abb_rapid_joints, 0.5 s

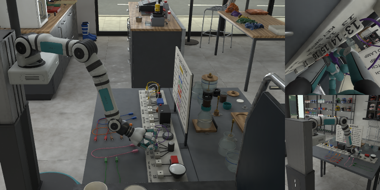R joints 28 80 82 -23 -44 10, 733 -274 52, 86 -14 -49, 48 -11 87, 38, tips 0 28 99, 12 0 142, 16 21 108, -16 21 108, -12 2 141. Torso joints 861. Base. Camera 561 -1636 1022, 6 90 -44, 100 -6 2
MoveAbsJ [27.6,80.1,82.1,-22.9,-43.8,9.7], vmax, fine, tool0;
g_MoveTo 38.3;
Set_thumb [0.0,28.1,99.5];
Set_index [12.1,0.1,142.0];
Set_middle [15.7,21.5,108.3];
Set_ring [-16.2,21.4,108.4];
Set_little [-11.5,1.7,140.6];
Set_torso [861.3];
Set_base [0.0,0.0,0.0];

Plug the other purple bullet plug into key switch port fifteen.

MoveAbsJ [35.0,84.7,70.4,-62.6,-45.6,27.1], vmax, fine, tool0;
Set_thumb [0.0,28.0,99.6];
Set_index [0.4,-1.5,135.4];
Set_middle [15.7,21.7,108.7];
Set_ring [-16.3,21.9,108.9];
Set_little [-0.4,-1.5,135.1];
Set_base [-0.1,0.0,0.0];
